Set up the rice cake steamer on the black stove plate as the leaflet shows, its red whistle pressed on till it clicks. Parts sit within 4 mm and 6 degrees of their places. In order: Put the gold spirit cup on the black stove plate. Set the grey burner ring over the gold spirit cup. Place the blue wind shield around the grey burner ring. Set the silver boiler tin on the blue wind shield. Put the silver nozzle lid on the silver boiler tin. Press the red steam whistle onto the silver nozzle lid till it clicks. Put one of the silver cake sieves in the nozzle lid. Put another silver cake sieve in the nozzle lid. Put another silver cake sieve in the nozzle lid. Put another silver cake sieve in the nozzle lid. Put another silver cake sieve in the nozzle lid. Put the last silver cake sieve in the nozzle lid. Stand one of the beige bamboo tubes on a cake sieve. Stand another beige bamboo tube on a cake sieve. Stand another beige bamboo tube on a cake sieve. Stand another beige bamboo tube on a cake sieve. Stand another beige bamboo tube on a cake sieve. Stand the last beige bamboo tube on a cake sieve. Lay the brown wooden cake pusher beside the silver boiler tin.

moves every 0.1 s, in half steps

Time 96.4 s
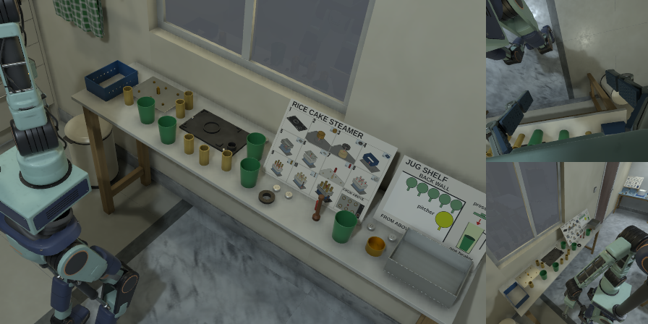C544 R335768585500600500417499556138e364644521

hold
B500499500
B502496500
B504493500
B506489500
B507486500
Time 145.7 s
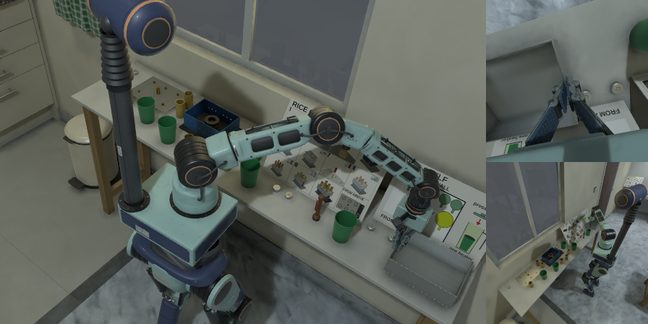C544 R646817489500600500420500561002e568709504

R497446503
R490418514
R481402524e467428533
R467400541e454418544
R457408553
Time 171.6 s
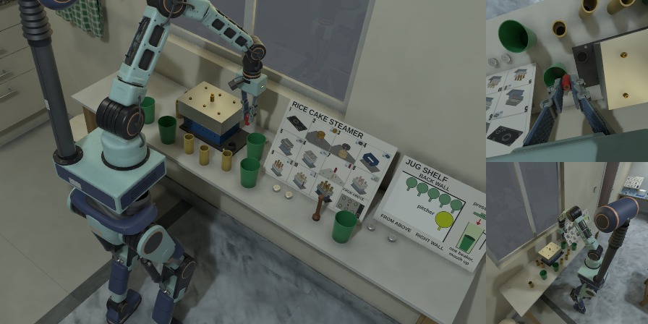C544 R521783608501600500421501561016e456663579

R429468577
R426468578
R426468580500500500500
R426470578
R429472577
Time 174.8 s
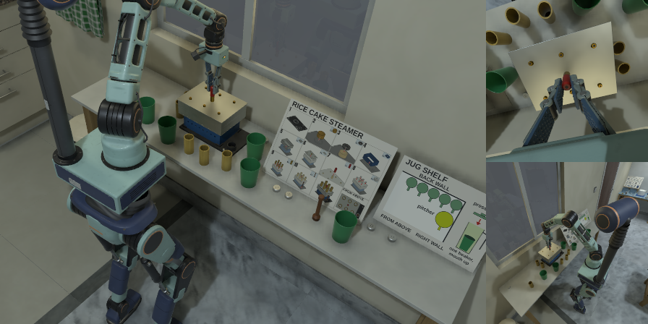C544 R489779642500600500421500561016e437664587

R502490500
R500488500
hold
hold
hold
R500502500
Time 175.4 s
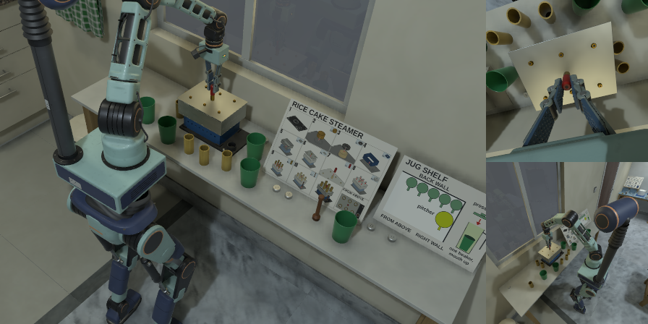C544 R489778642500600500421500561016e437663587

R500506500
R500508500
R498504500500500500515
hold
hold
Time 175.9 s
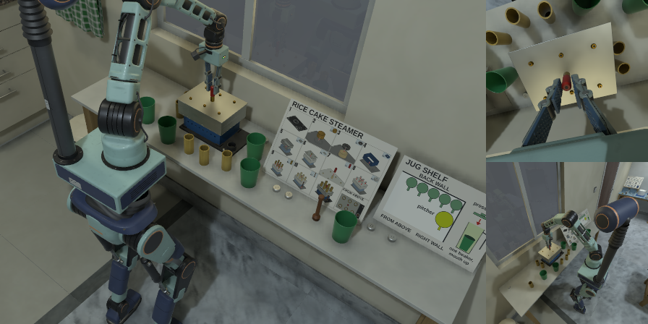C544 R489779642500600500421500561028e437663587

hold
R502498500
R500476500
R500454502
R494450509
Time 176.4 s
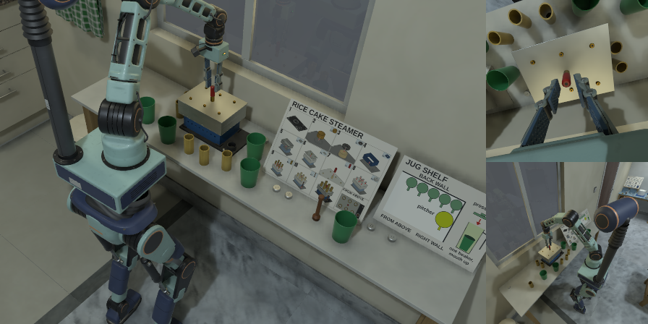C544 R489774642500600500421500561031e437662585

R486456521500500500516
R471476542
R457494563
R445512579
R441522584
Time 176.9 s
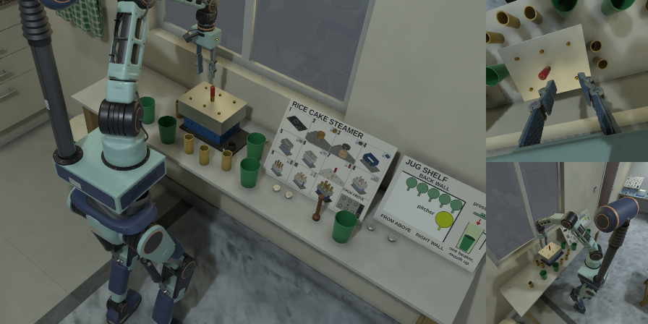C544 R480769655500600500421501561047e433664589

R439532584
R441540584e478552554
R444548581
R445554579
R450560574
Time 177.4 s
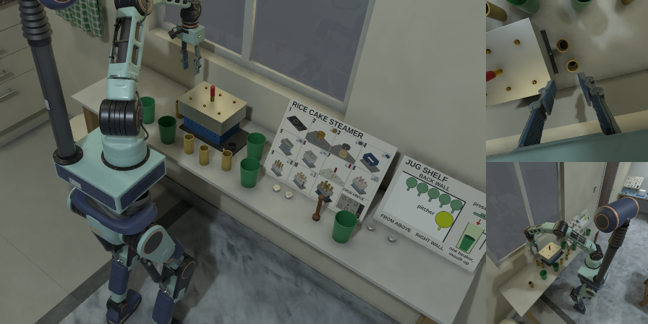C544 R464780678500600499421501561047e428679604

R451568570
R457576563
R460582558
R467590547
R476592537
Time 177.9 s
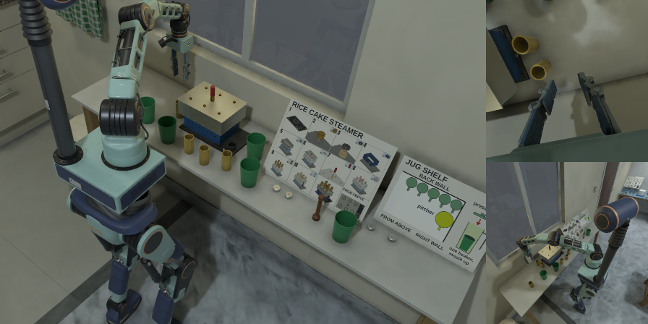C544 R452801694500600499421501561047e427701616

R486586523
R495568513
R501538504
R502512500
hold
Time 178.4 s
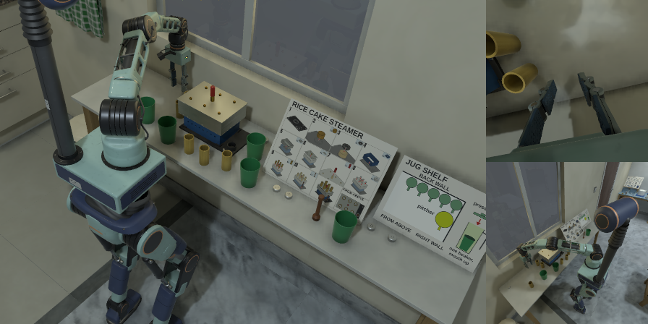C544 R450816697500600500421500561047e427711620

hold
hold
B500502500
B500506500
R500500502 B501511500
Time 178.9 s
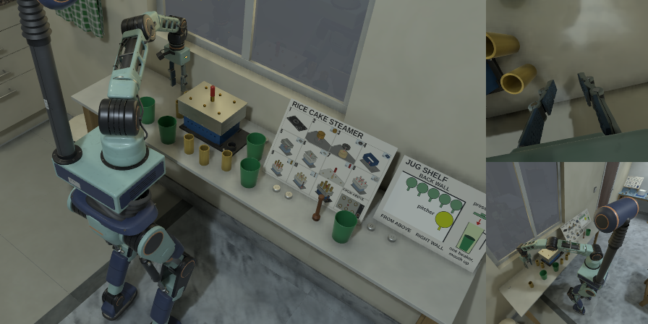C544 R449816698500600500421500561047e426711620

B501515500
B501519500
B501523500
B502527500
B502529500
